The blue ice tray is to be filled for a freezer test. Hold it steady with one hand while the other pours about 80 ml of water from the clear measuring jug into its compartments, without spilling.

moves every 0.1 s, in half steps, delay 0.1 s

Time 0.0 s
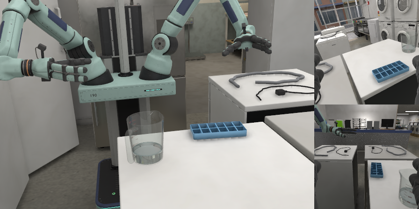C520 R430559526599507514513505401152t500408677i515590678m485590678e361501588 L593563587477514404404512525152t500592677i515409678m485409678e560481671

hold
R502502498500502502500 L500502496502502500500
R504502496500504502500 L499504492504504498500
R511504493500508504500 L496510482506508499500t500498501i500502501m500502501
R517508487499512508500 L493516471510514497500t500493503i500505502m500505502
R527512484499518512500 L490524459514520495500t500499500i500501500m500501500
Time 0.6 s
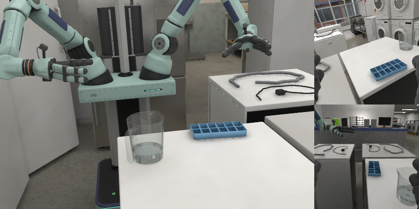C520 R432560525599509509509505401152t500408677i515590678m485590678e362500589 L592564584473517405405512530152t500591677i515410678m485410678e561481670

R534514479499524514500 L488530449519524494500t500492503i500507502m500507502
R536518477499526516500t500502501i500499501m500499501 L487534443521528492500t500502498i500499499m500499499
R536520475498528518500t500506503i500495502m500495502 L485536438521530490500t500500499i500500499m500500499
R539522473500528518500t500502501i500498501m500498501 L486540436521530490500t500493502i500506502m500506502
R539522473500528518500t500506502i500495501m500495501 L486540436519528488500t500501499i500499499m500499499
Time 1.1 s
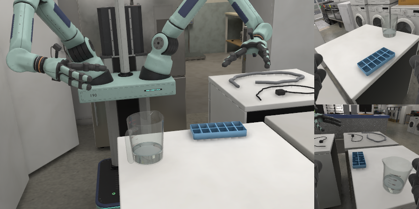C520 R441565518597523487486503401152t500411678i515588679m485588679e368493594 L588574570452535420417511554152t500588677i515413679m485413679e566486661

R539524473502528518500t500498499i500502499m500502499 L486540436519528486500t500499499i500502499m500502499
R540524475504528518500t500504501i500497501m500497501 L484542436518530483500t500496501i500503501m500503501
R540524475504530518500t500511503i500492503m500492503 L484544436518530483500t500501499i500499499m500499499
R541526473504530518500t500499500i500500499m500500499 L484544436518528483500t500499499i500501499m500501499
R541528473506528519500t500502501i500497501m500497501 L484544436516528483500t500499500i500501500m500501500
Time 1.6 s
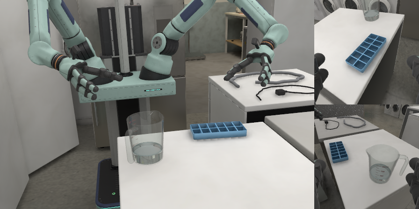C520 R452572510585538465461502408142t500419680i515583681m485583681e377486598 L583586553438555443437509577145t500584678i515417679m485417679e571496644

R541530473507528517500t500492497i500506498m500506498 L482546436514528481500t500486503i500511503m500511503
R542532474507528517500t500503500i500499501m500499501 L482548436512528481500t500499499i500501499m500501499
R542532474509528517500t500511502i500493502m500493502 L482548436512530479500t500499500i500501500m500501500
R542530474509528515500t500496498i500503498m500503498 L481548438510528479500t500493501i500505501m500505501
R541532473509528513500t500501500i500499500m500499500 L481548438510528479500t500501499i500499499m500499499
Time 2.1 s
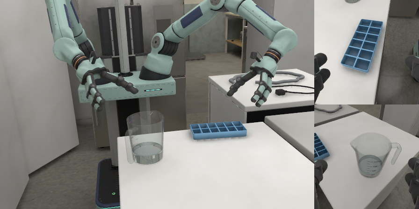C520 R462581503567553449439501421138t500421681i515581681m485581681e390484599 L579599537437571469463507593137t500580678i515420679m485420679e571510623

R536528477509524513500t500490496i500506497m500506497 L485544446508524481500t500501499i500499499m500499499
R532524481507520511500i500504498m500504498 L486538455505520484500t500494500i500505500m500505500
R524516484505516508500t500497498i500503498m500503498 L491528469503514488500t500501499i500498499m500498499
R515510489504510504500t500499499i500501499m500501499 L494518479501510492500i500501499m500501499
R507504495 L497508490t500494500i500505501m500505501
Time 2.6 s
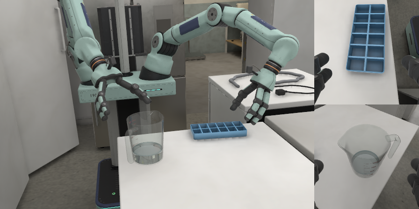C520 R470588497551563441425500434151t500413677i515587678m485587678e405486598 L575610525444581486483506598131t500576678i515423679m485423679e566527605

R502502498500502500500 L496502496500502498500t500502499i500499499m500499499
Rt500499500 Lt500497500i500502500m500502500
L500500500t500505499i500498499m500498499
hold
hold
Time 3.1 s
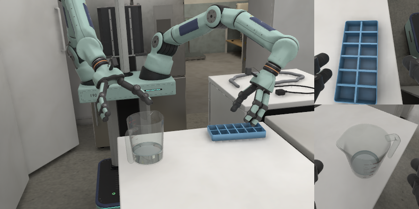C520 R470589497551563441424500435152t500412677i515587678m485587678e407486598 L575610524444582486484506599128t500576677i515425679m485425679e566527604

R502506498t500502500i500498500m500498500 L506502499500498500500t500503500i500498500m500498500
R507514493t500502501 L512504497500494500500t500500499i500500499m500500499
R513528485t500506502i500495502m500495502 L520506496500490500500
R518538480t500502500i500498500m500498500 L527508492498486500500t500497500i500501500m500501500
R520550476t500503499i500496500m500496500 L533512489498482500500i500501500m500501500
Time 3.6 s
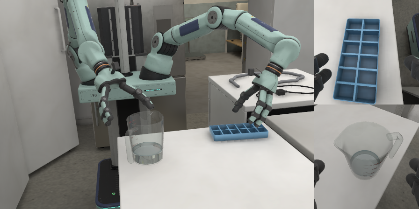C520 R472593494551563441424500435145t500415678i515583679m485583679e410488596 L578611524445582483479506598130t500577676i515424678m485424678e567529605

R523554472 L535516489500482500500t500495501i500504501m500504501
R523552472t500502499i500497499m500497499 L527516490500484500500t500498500i500504500m500504500
R522546474t500503499i500497499m500497499 L515518491500488500500t500499500i500502500m500502500
R520536476t500504500i500497500m500497500 L503518492t500495501i500505501m500505501
R518530478t500501500i500499500m500499500 L495518493t500500499i500501500m500501500
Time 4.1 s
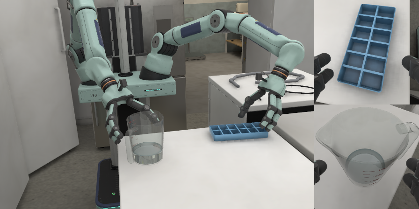C520 R478606487551563441424500435136t500419676i515578678m485578678e420499588 L585615521448582476466506594123t500574677i515428678m485428678e569532605

R518526480t500503501i500496501m500496501 L491518493t500498500i500503500m500503500
R518522481t500499500i500499500m500499500 L488518495t500502499i500499499m500499499
R516518481t500504500i500497500m500497500 L488518495
R513518485t500501500i500499500m500499500 L490516495t500499500i500501500m500501500
R509512489t500506501i500496501m500496501 L492510497t500498500
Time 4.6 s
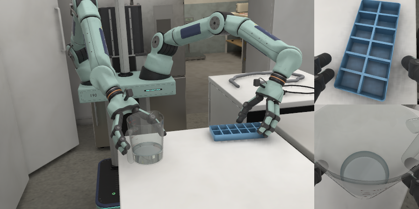C520 R483613482551563441424500435130t500422677i515575678m485575678e424507583 L582621519448582476465506594121t500573677i515429678m485429678e569534604

R505508492t500501500i500498500m500498500 L496506500t500494501i500506501m500506501
Rt500504500i500497500m500497500 Lt500499500i500501500m500501500
Rt500500499i500502499m500502499
Rt500504500i500498500m500498500
Rt500499500i500500499m500500499 Lt500500499i500501500m500501500
Rt500503500i500496500m500496500 Lt500496500i500505500m500505500
Rt500505500i500493500m500493500 Lt500492500i500509500m500509500
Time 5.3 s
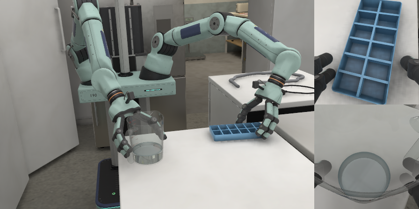C520 R484614481551563441424500435122t500427677i515572678m485572678e425509581 L582622519448582476465506594116t500571677i515432678m485432678e569535603

Rt500509500i500491500m500491500 Lt500490500i500511500m500511500
Rt500510500i500489500m500489500 Lt500490500i500505500m500505500
R500500500t500497500i500497500m500497500 Li500505500m500505500
Rt500499500 Lt500503500i500502500m500502500
Rt500504501i500497501m500498501 Lt500499501i500506500m500506500
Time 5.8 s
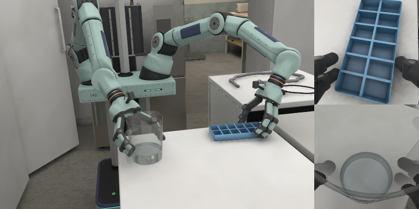C520 R484614481551563441424500435106t500433677i515563678m485562678e426509581 L582622519448582476465506594095t500559677i515442678m485441678e569535603

Rt500515500i500489500m500490500 Lt500494501i500508500m500509500
Lt500488500i500511500m500511500
Rt500513500i500488500m500489500 Lt500488499i500510499m500512499
Ri500488500 Lt500491499
Lt500494500i500502500m500510500
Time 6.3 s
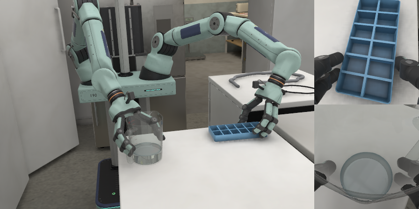C520 R484614481551563441424500435104t500435677i515562678m485561678e426509581 L582622519448582476466506594087t500558677i515452678m485445678e568535603

Lt500496500i500499500m500508500
Lt500497500i500498501m500507500
R500498500t500516500i500485500m500487500 Lt500498500i500497500m500506500
R500494500t500527499i500477499m500478499 Lt500498500m500505500
R500488500t500535497i500471498m500472498 Lt500499500
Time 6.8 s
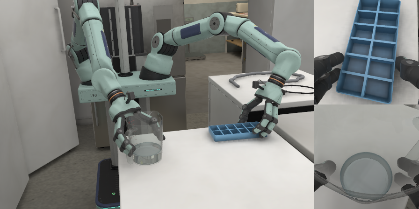C520 R484614481551563441424500435103t500435677i515562678m485561678e426509581 L582622519448582476466506594088t500559677i515451678m485445678e569535603

R502476500i500470498
R504464498t500535496i500468497m500470497 Lm500504500
R516450495500502500500t500534497
R529442493500506500500
R547436488498510500500 Lt500499500i500499500
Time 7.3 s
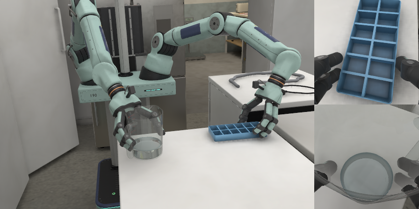C520 R486606480550563440423500436101t500437676i515562678m485561678e422505583 L582622519448582476466506594090t500560677i515450678m485445678e568535603

R562436485498514502500
R575436487496518504500
R579440489492520505500 Lm500503500
R584452499487522509500
R580464507485524515500 L500500500
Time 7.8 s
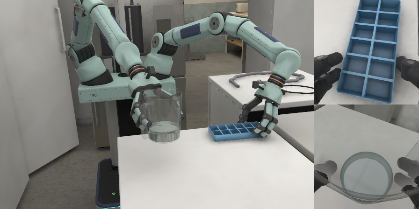C520 R502592476540562433416497447101t500437676i515562678m485560678e429505586 L582622519448582476466506594091t500561677i515449678m485445678e568535603

R571478516480522518500
R560492523478522522500
R549506530476520524500
R539518536476518526500
R527526539475516528500
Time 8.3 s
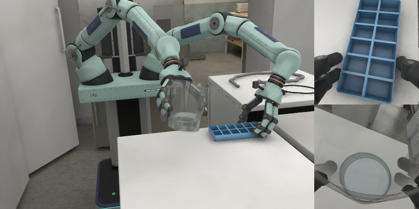C520 R519588480515554417409475467101t500437676i515562678m485560678e459513602 L582622519448582476465506594091t500561677i515449678m485445678e568535603

R520530542475516530500
R516536544477514532500
R514540545479512532500
R508544545481512530500
R504544545481512528500
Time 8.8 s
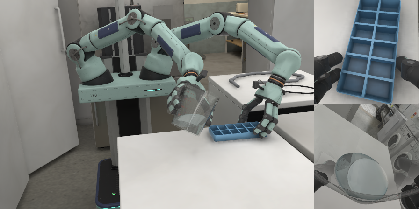C520 R524596491491537407417446487101t500437676i515562678m485560678e478530615 L582622519448582476465506594091t500561677i515449678m485445678e568535603

R503538538484510525500
R503530532488508521500
R500520522493506515500
R499512512495504510500
R499504506
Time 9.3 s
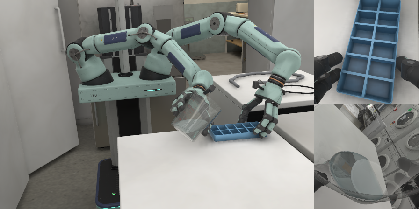C520 R525606501477522405430429501101t500437676i515562678m485560678e485547621 L582622519448582476466506594091t500561677i515449678m485445678e568535603

hold
hold
hold
hold
hold
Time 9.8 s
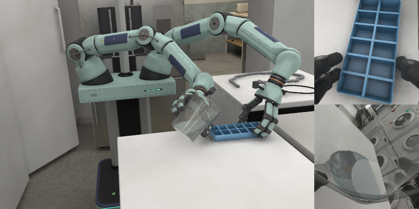C520 R525606501476520405431427502101t500437676i515562678m485560678e486549621 L582622519448582476466506594091t500561677i515449678m485445678e568535603

hold
hold
hold
hold
R500498500500500502500
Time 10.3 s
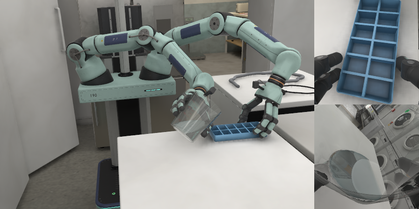C520 R525606501476520405431427502101t500437676i515562678m485560678e486548621 L582622519448582476466506594091t500561677i515449678m485445678e568535603

R500498500498500504500
R500500500498500504500
R500502500495500506500
R500504500495500508500
R500506502495500510500
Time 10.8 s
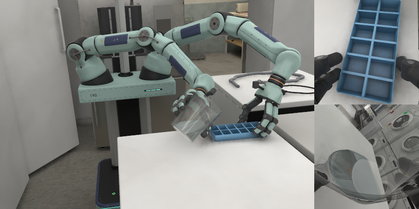C520 R525606501475518405434425504101t500437676i515562678m485560678e486550621 L582622519448582476466506594091t500561677i515449678m485445678e568535603

R500502502495500510500
R502504500495500510500
R500504500493500509500
R500504500493500509500
R502500502495500510500
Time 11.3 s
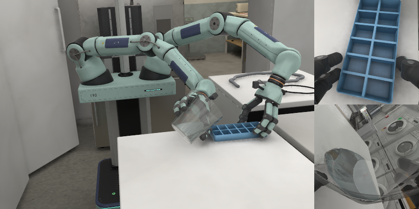C520 R525608501473511404441420507101t500437676i515562678m485560678e487557620 L582622519448582476466506594091t500561677i515449678m485445678e568535603

R500498502495500508500
R500496500495500506500
R502494500497500506500
R502494500497500506500
R500494502497498506500
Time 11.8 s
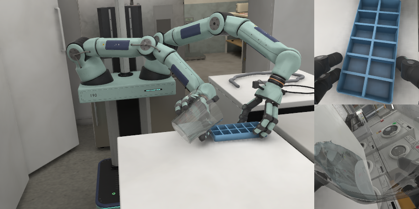C520 R525608501473505404446416510101t500437676i515562678m485560678e487560620 L582622519448582476466506594091t500561677i515449678m485445678e568535603

R500492502497500506500
R502490502495500506500
R502494500495500506500
R500494500
R500494500498500504500
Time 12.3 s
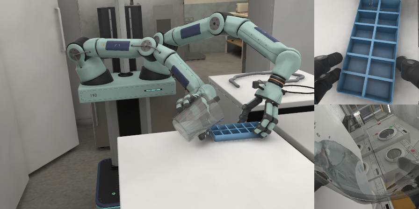C520 R526607502473501404451414513101t500437676i515562678m485560678e487562620 L582622519448582476466506594091t500561677i515449678m485445678e568535603

R500494502
R500496502500500502500
R500496500500500502500
R500496500498500502500
R500496500498500502500
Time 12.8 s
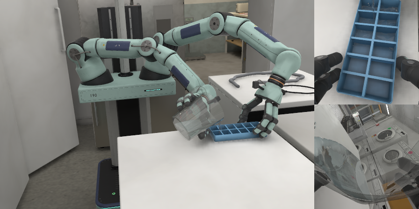C520 R526606502473500404453413513101t500437676i515562678m485560678e487562621 L582622519448582476466506594091t500561677i515449678m485445678e568535603

hold
R500496502500500502500
hold
R500496500498500502500
R500496500
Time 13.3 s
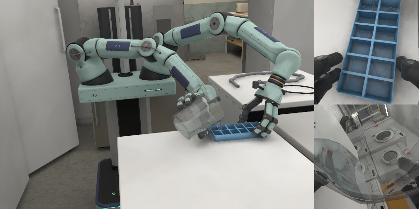C520 R526605502473498404455412514101t500437676i515562678m485560678e487563621 L582622519448582476466506594091t500561677i515449678m485445678e568535603

hold
R500496502500500502500
hold
R502496500498500502500
R500496500498500502500
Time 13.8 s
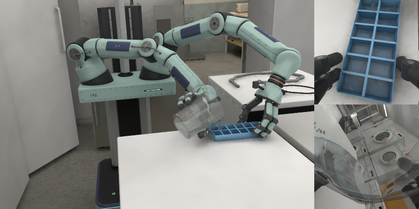C520 R526605502473497404456411515101t500437676i515562678m485560678e487563621 L582622519448582476466506594091t500561677i515449678m485445678e568535603

hold
R500496502500500502500
R500496500500500500500
R500498500502500496500
R498498500505500490500
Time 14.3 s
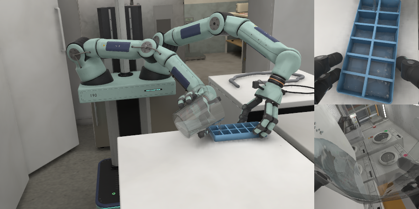C520 R526604502473496404457411516101t500437676i515562678m485560678e487564621 L582622519448582476466506594091t500561677i515449678m485445678e568535603

R496500500507500487500
R496502500510500481500
R496502498510500479500
R496502498512500477500
R494502497512500477500e500466502
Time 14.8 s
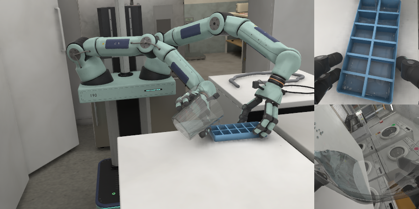C520 R526605502473506404446417510101t500437676i515562678m485560678e487557621 L582622519448582476466506594091t500561677i515449678m485445678e568535603

R496502500510500481500
R498502500509500485500
R498498500507500487500
R498498500505500492500
R500500502502500496500
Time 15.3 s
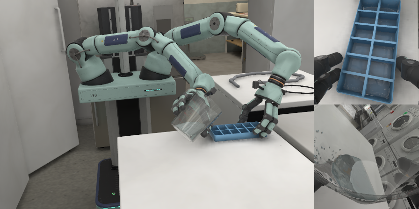C520 R525606501475519405432427503101t500437676i515562678m485560678e486549621 L582622519448582476466506594091t500561677i515449678m485445678e568535603

hold
R498498500
hold
hold
R500498500
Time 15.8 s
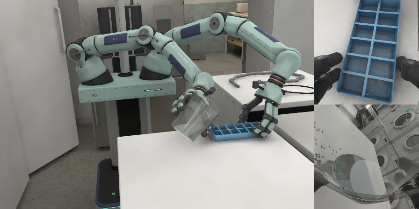C520 R525606501476520405431428502101t500437676i515562678m485560678e486548621 L582622519448582476466506594091t500561677i515449678m485445678e568535603

R500496500
R501492494500498496500
R499486488503498492500
R496474478509494485500
R495464467514492477500
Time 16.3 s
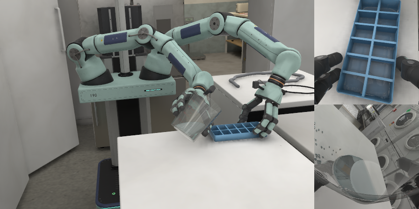C520 R525605499478523405428431500101t500437676i515562678m485560678e484543619 L582622519448582476466506594091t500561677i515449678m485445678e568535603

R494454459517490471500
R494452455517488469500
R490450455519486470500
R486456457521486470500
R480460456521486472500
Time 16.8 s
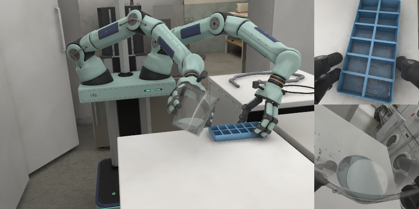C520 R524594489494540408414451484101t500437676i515562678m485560678e475527613 L582622519448582476466506594091t500561677i515449678m485445678e568535603

R475466460523484472500
R469472463523484472500
R461478466522482474500
R448492471522478476500
R436504478522478478500e389462440
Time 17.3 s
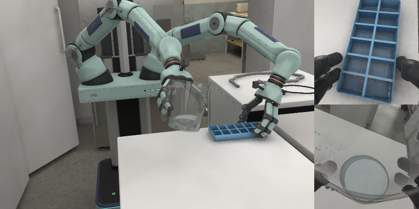C520 R517587479519556419409479464101t500437676i515562678m485560678e454511599 L582622519448582476466506594091t500561677i515449678m485445678e568535603

R427520487518478481500
R424532497513476487500
R419548509511476493500
R414558514507478495500
R424566521504482496500e463500485
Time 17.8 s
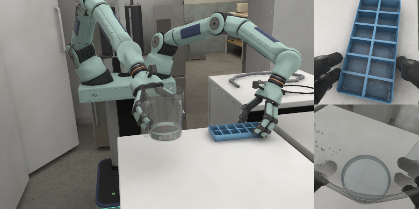C520 R499593476542562434417498444101t500437676i515562678m485560678e426504585 L582622519448582476466506594091t500561677i515449678m485445678e568535603

R440568521502486500500e483510484
R457564514502492500500e501516488
R473554510502496500500e515520489
R489540507e517518491
R496526502
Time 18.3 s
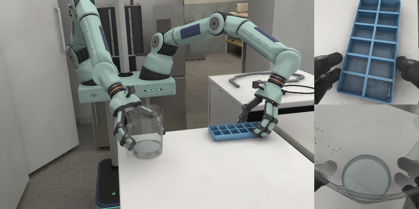C520 R484611480551563441424501435101t500437676i515562678m485560678e424508582 L582622519448582476465506594091t500561677i515449678m485445678e568535603

R500516502
R500506500
R500502500
hold
hold
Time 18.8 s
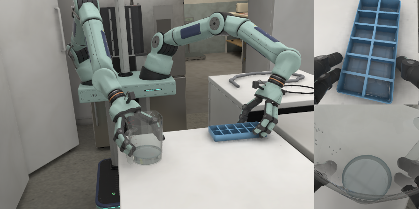C520 R484614481551563441424500435101t500437676i515562678m485560678e426509581 L582622519448582476466506594091t500561677i515449678m485445678e568535603

Rt500520500i500483500m500483500 Lt500499500m500502500
R498502500500498500500t500502500i500498500m500498500 Lt500499500m500501500
Rt500499500i500501500m500501500 Lt500501500m500499500
R498502500 Li500499500
Rt500500501i500501500m500501500 Lt500502500i500498500m500498500
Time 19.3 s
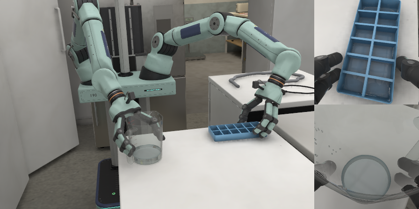C520 R484615480551563441424500435105t500435676i515563678m485562678e426509581 L582622519448582476465506594091t500561676i515449678m485445678e568535603

Lt500502500i500497500
Rt500497500i500504500m500504500 Lt500505500i500495500m500495500
Rt500493500i500509500m500508500 Lt500507500i500488500m500492500
Rt500488499i500511500m500511500 Lt500509500i500485500m500489500
Rt500490500i500510500m500511500 Lt500510500i500485500m500488500
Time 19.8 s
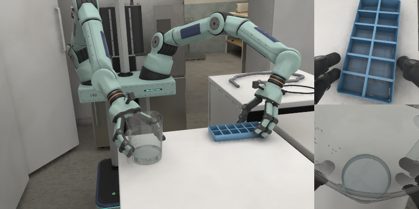C520 R484615481551563441424500435112t500431676i515567678m485566678e425509581 L582622519448582476466506594101t500566677i515444678m485440678e568535603

Ri500505500 Lt500507500i500490500
Lt500503500
Lt500499500
hold
hold
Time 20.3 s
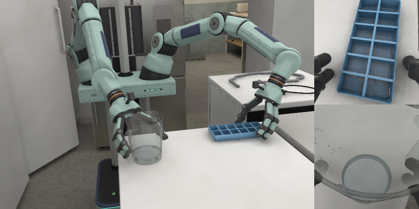C520 R484615481551563441424500435132t500421676i515576678m485576678e425509581 L582622519448582476466506594123t500574677i515429678m485429678e568535603

Rt500501500
R500498502 L502498502
R495494506 L504492502
R489486513 L508484505
R482476520 L513472507
